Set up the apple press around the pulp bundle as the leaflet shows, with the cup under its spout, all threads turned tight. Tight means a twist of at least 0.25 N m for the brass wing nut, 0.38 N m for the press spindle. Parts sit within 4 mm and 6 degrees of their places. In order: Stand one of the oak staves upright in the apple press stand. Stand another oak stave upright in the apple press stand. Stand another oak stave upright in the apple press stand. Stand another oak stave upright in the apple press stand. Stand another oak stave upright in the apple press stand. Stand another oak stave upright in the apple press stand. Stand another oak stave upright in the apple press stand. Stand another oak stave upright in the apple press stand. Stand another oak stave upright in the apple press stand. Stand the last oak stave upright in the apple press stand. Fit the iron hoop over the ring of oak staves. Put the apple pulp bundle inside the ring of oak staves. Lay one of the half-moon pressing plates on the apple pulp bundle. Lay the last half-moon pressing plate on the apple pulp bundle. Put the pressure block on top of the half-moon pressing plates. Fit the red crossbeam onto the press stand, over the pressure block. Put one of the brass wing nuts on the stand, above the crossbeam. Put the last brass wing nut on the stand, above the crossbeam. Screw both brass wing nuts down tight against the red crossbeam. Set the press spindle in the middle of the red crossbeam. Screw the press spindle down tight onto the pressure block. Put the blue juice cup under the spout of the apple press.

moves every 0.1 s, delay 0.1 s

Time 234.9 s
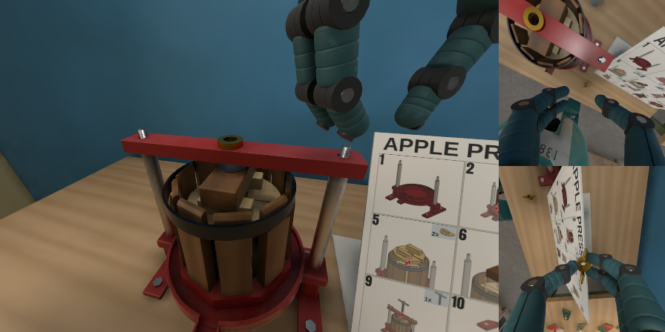C528 R589504302499600500528501596009t500487644i512514646m488512646e629445239 L518504282499600499598501522038t500528646i512473647m488473647e446458291 E500528

B490523427
B490522431
B491519437
R500500500 B492517445
B493514455
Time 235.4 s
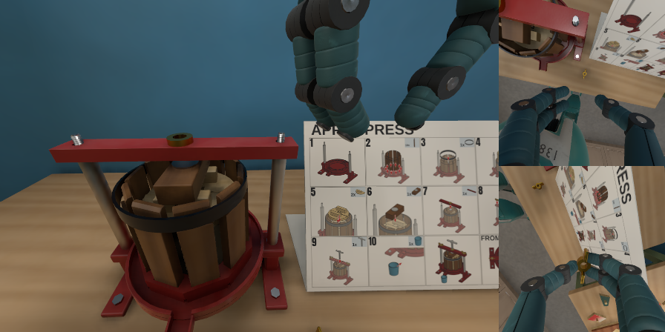C528 R589504302499600500528500596009t500487644i512514646m488512646e630445239 L518504282499600499598501522038t500528646i512473647m488473647e446458291 E500528

B495511465
B497507476
B498503489
hold
hold
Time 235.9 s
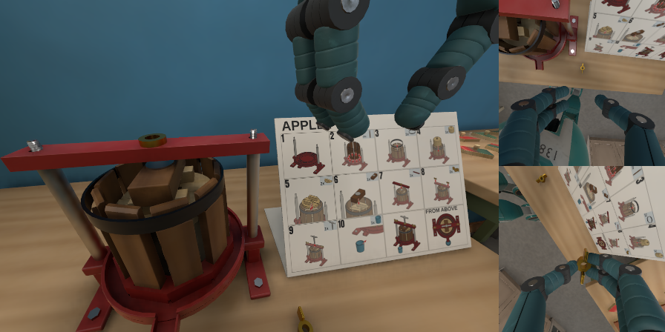C528 R589504302499600500528501596009t500487644i512514646m488512646e630445239 L518504282500600499598501522038t500528646i512473647m488473647e446458291 E500528

hold
hold
hold
hold
L501515500
